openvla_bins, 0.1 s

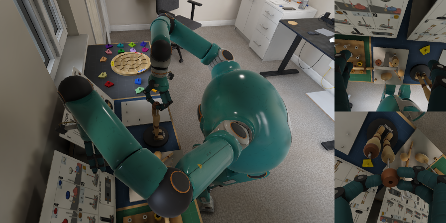R -45 -22 794, -11 79 61, 77 45 -45, 21, tips 0 -21 129, 12 18 130, -12 17 130. L -217 113 610, -4 68 73, -22 -72 66, 126, tips 0 75 145, 12 -74 147, -12 -74 147. Base. Camera 822, 4 -68 -73

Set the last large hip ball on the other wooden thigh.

128 130 130 128 128 128 13 128 128 128 128 128 128 128 128 128 128 128 128 128 128 128 255 128 128 128 128 128 128 128 128 128 128 128 128
